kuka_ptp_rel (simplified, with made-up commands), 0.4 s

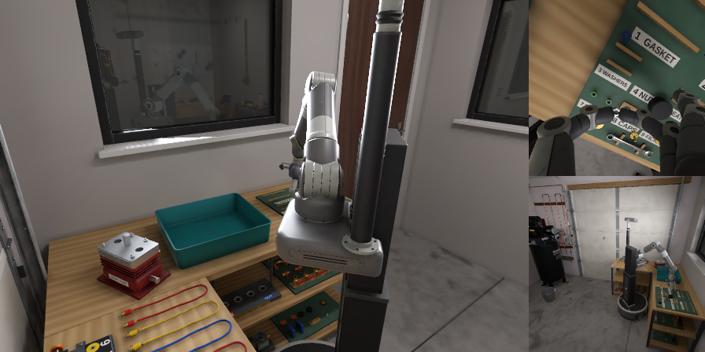R joints 84 45 11 96 -24 46 26, 206 -564 113, 0 -1 -100, -24 -97 1, 6, tips 0 -16 158, 30 100 174, 0 13 160, -30 100 174. Torso joints 835. Base. Camera 9 858 753, 24 -90 -35, -97 -25 0

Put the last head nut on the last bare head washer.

PTP_REL {A1 -4.42, A2 -7.14, A3 5.75, A4 10.97, A5 -3.96, A6 -2.83, A7 -11.02}
GRIP(0.0)
